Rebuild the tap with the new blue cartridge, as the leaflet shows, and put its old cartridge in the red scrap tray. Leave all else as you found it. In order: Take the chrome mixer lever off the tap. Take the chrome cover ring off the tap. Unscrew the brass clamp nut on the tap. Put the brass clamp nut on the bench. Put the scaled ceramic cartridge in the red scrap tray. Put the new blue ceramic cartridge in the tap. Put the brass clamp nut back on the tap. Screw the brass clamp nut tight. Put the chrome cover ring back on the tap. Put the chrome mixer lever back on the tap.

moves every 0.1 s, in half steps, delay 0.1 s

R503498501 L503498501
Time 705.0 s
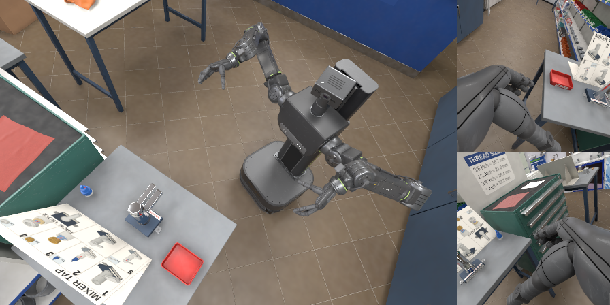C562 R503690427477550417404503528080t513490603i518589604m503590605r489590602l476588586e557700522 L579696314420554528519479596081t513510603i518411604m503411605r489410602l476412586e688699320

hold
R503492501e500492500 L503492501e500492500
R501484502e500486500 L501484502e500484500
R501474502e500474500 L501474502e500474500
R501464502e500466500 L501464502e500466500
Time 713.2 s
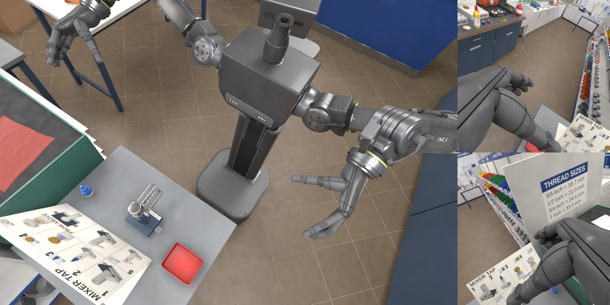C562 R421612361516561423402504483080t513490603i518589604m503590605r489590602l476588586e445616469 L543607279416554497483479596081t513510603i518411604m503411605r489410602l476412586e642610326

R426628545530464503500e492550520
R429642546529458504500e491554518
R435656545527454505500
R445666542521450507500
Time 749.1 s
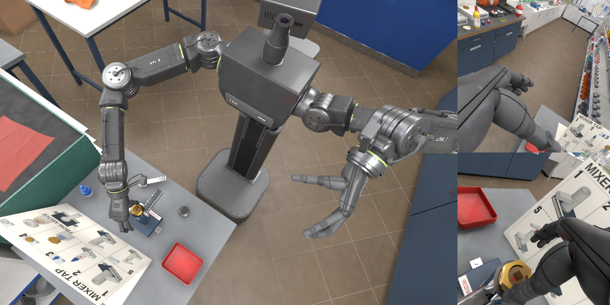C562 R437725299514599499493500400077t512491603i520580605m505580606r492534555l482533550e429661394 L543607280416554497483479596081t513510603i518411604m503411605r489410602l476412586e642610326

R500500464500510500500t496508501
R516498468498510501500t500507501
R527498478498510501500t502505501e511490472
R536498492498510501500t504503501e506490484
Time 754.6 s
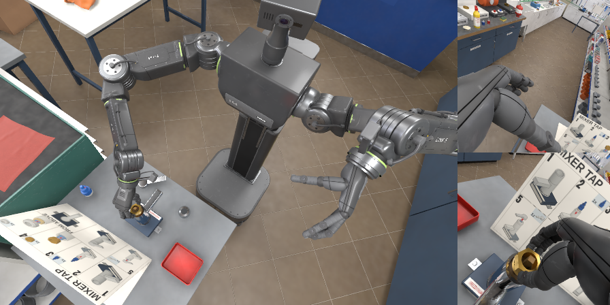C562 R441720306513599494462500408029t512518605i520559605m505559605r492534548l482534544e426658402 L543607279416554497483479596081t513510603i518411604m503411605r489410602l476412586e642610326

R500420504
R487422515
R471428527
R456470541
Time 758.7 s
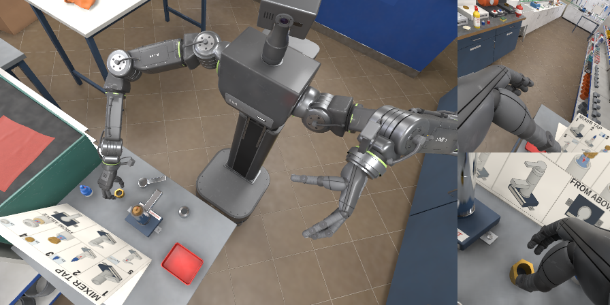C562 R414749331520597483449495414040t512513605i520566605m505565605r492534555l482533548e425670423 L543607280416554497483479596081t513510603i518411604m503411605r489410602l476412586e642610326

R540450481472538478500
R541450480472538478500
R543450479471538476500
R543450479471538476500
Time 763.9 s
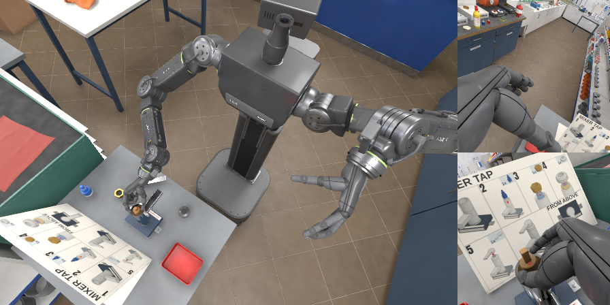C562 R441726308517557420402500479016t513519604i513560605m505537563r492533556l482533550e443700422 L543607279416554497483479596081t513510603i518411604m503411605r489410602l476412586e642610326

Rt500503500i500496500
Rt500503500i500496500
Rt500504500i500496500
Rt500499500i500498500
Rt500504499i500496499m500500499r500500499l500500499
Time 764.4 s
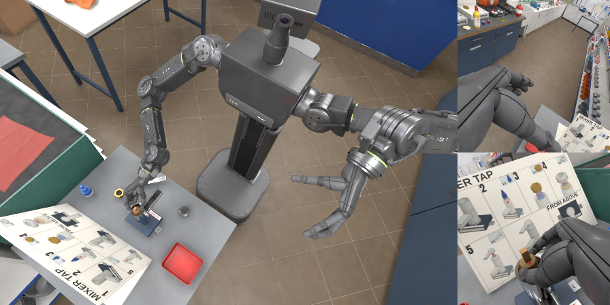C562 R441726308517557420402500479012t513521605i513556606m505537563r492533556l482533550e443700422 L543607279416554497483479596081t513510603i518411604m503411605r489410602l476412586e642610326

Rt501510497i501491497m500500497r500500498l500500498
Rt501514496i501488496r500500497l501500498
Rm500500497l501500498
Ri502488497m500500497r500500497l501500498
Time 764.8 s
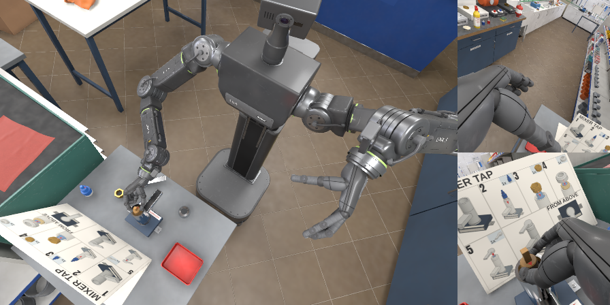C562 R441726308517557420402500479010t513523604i513555605m505537560r492533553l482533548e443700422 L543607279416554497483479596081t513510603i518411604m503411605r489410602l476412586e642610326

hold
Rm500500497r500500498l500500498
Ri501488496r500500498l500500498
Rt501509498i501492497m500500497r500500498
Rt500505499i500495498r500501498l500501498e494494496
R499488503i500495499m500501499
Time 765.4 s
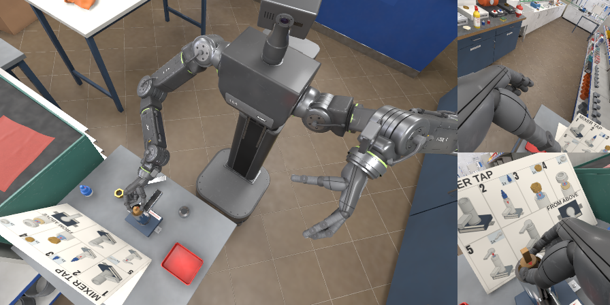C562 R441726308517557420402500479010t513523604i513555605m505537555r492533550l482533545e443700422 L543607279416554497483479596081t513510603i518411604m503411605r489410602l476412586e642610326

R499474503
R499454503m500500501r500501500
R501440502
R500428500i501493498l500500501
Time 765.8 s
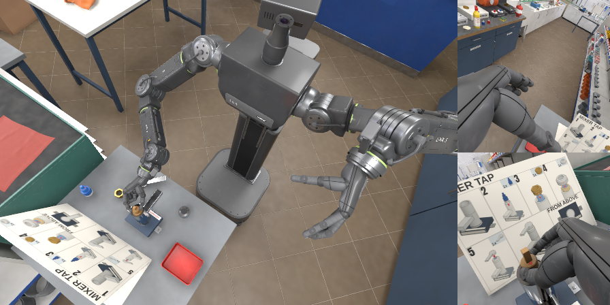C562 R441722308517557420402500479011t512523604i512556605m505537555r492535549l482534544e441698422 L543607279416554497483479596081t513510603i518411604m503411605r489410602l476412586e642610326

R504422498500498500500t501507499i502492498
R524440477500494500500t501509498i502491497m500501499r499501499l500501500e490484469
R549466454500490500500t501511497i501490497l500501499e504500445
R574498429500486500500t501512497i501489497m500501498e526518421
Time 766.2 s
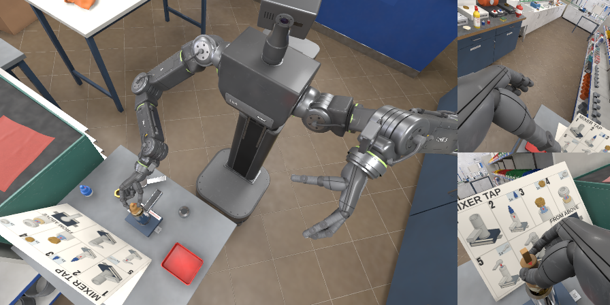C562 R443711305519557420403500477010t512523604i513555605m505538554r491536548l482535544e439695418 L543607280416554497483479596081t513510603i518411604m503411605r489410602l476412586e642610326

R591520412500486500500t501513497i501488497r500501499l500500499e542530408
R600532403500486500500e555532402
R605540400500486500500i502487496e563530401
R608542401498484501500r500500499e569524400
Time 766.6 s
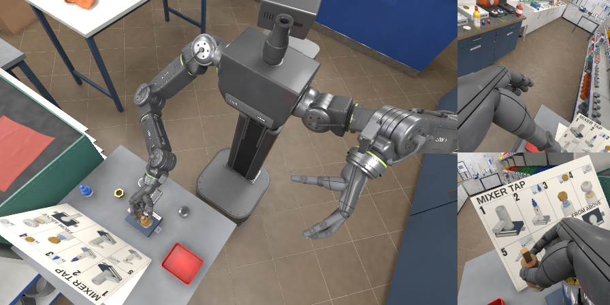C562 R457715290525558422405500470010t512524604i512555605m505538553r491536547l481535543e447700403 L543607279416554497483479596081t513510603i518411604m503411605r489410602l476412586e642610326

R606544402498484501500e575518402
R605546400498484501500e578510404
R602550404500484500500e582506407
R589562417500486500500e579504420
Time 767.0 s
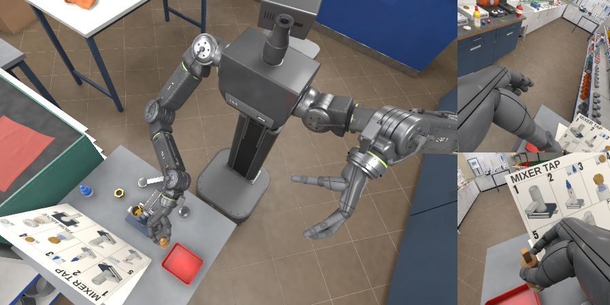C562 R474723275531557424408500462010t512523604i513555605m505538553r491536547l481535543e458702389 L543607279416554496483479596081t513510603i518411604m503411605r489410602l476412586e642610326

R571576435500486500500e570504437
R547578460500488500500
R527570478500490500500
R512550492
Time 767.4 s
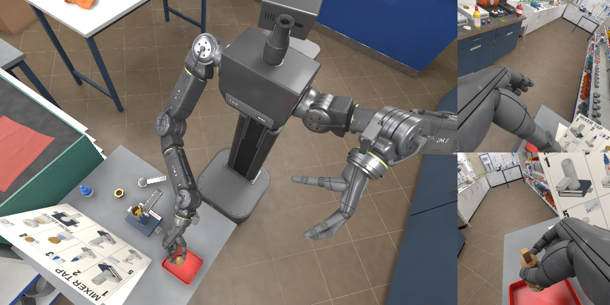C562 R483733266536557426410500456010t512523604i513555605m505538553r491536547l481535543e468703381 L544607279416554497483479596081t513510603i518411604m503411605r489410602l476412586e642610326

hold
hold
Rt501509498i501492498
Rt501505499i501495499
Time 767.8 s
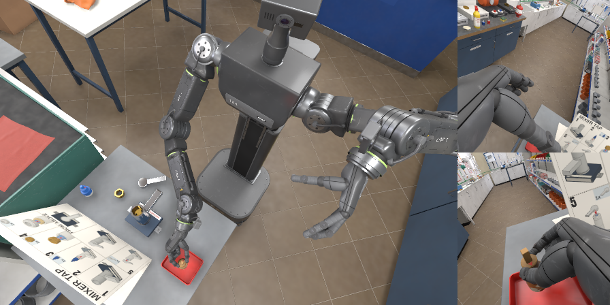C562 R484738265537558427411500454010t512523604i513555605m505538553r491536547l481535543e469703380 L543607279416554497483479596081t513510603i518411604m503411605r489410602l476412586e642610326

Rm500499501r500500501l501500501
Rm500499502
R500512504r500499502
R500528504
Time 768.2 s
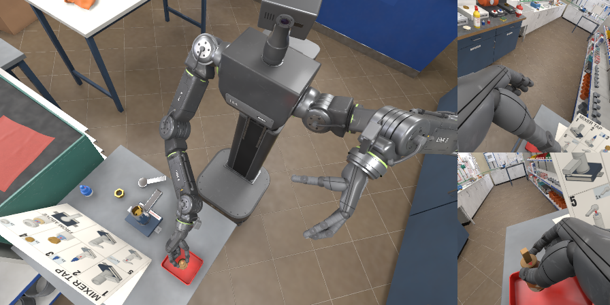C562 R484738265537558427411500454011t512523605i513555605m505537554r491536548l482535544e469704380 L543607279416554497483479596081t513510603i518411604m503411605r489410602l476412586e642610326

R500544504
R499552503
R497548504
R499538503
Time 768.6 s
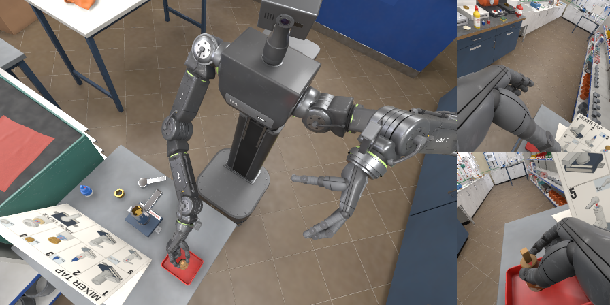C562 R484745265537558427411500454011t512523605i513555605m505537555r492535549l482535544e473705380 L543607279416554497483479596081t513510603i518411604m503411605r489410602l476412586e642610326

R500524504l500499501
hold
hold
hold
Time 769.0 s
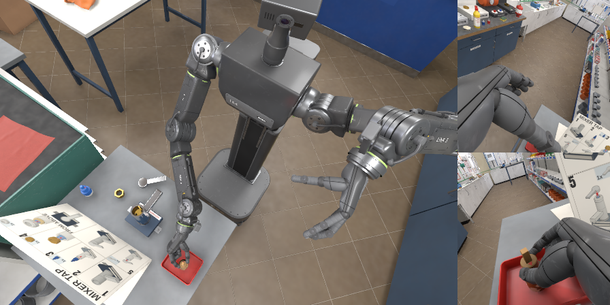C562 R484749265537558427411500454011t513523605i513555605m505537555r492535549l482534545e475706380 L543607279416554497483479596081t513510603i518411604m503411605r489410602l476412586e642610326

hold
Rt500504499i500496499
Rt500501500i500499500
Rt500499500i500501500
Rt500498500i500501500
Rt500498500i500502500
Rt500497500i500503500
Rt500493500i500507500m500500502r500500502l500500501
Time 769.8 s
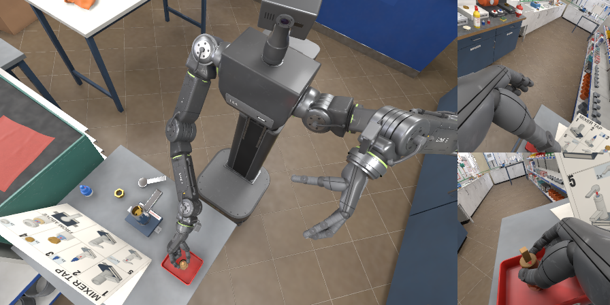C562 R484749265537558427411500454014t513521605i513558605m505537555r492535549l482534545e475706380 L543607279416554497483479596081t513510603i518411604m503411605r489410602l476412586e642610326

Rt500493500i500507500m500499505r500498503l500499503
Rm500500505r500498503l500499503
Rm500500505r500499503l501499503
hold
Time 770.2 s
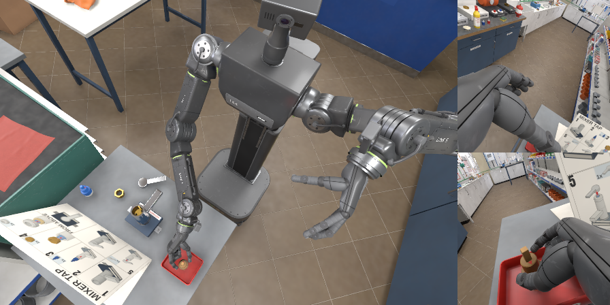C562 R484749265537558427411500454024t513514605i513565605m505537560r492533553l482533548e475706380 L543607279416554497483479596081t513510603i518411604m503411605r489410602l476412586e642610326

Rt500499500r500500502
R499490503m500500501l500500501
R499472503e482492500
R499446503r500501501e472488502
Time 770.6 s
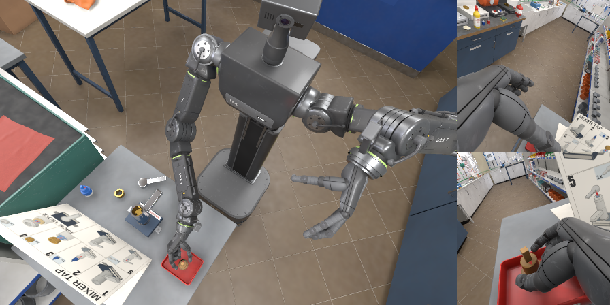C562 R484748265537558427411500454025t513513605i513565605m505537562r492533555l482533550e474705380 L543607279416554497483479596081t513510603i518411604m503411605r489410602l476412586e642610326

R497418504497504499500e464486504
R495396507497508499500e462484505
R491376513496514500500e461486508
R480368523496518500500e462486509
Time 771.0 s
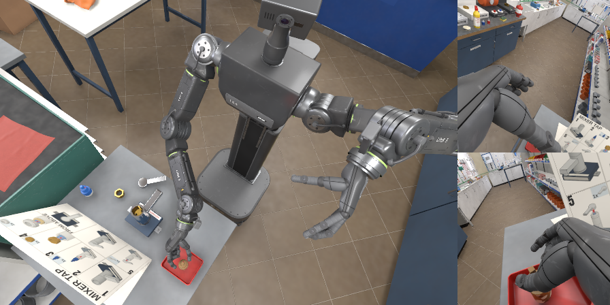C562 R483734266535557425409499458025t513513605i513565605m505537562r492534555l482533550e468703381 L543607279416553497483479596081t513510603i518411604m503411605r489410602l476412586e642610326

R465372537495522498500e460490519
R446384553493526499500e457494530
R425410570493528499500e452500548
R409438584493528499500e449506565
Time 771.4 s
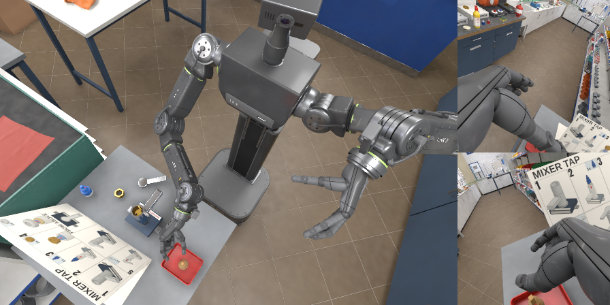C562 R476715272525554420405499469025t513513605i513565605m505537562r492534555l482533550e462702385 L544607279416553497483479596081t513510603i518411604m503411605r489410602l476412586e642610326

R398470592493526499500e449510578
R393496596493524499500e452510590
R390516595493522499500e455510595
R390530595496520500500e459506600
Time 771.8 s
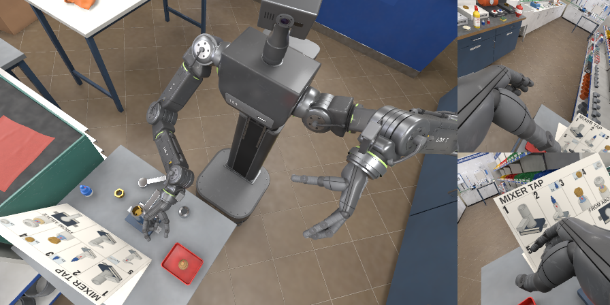C562 R458713288514551415401499483025t513513605i513565605m505537562r492534555l482533550e454704398 L543607279416553497483479596081t513510603i518411604m503411605r489410602l476412586e642610326

R392538594496518500500e464502600
R392540594496518500500e467498598
R392540594496518500500e471494596
R392540594496520500500e474490593
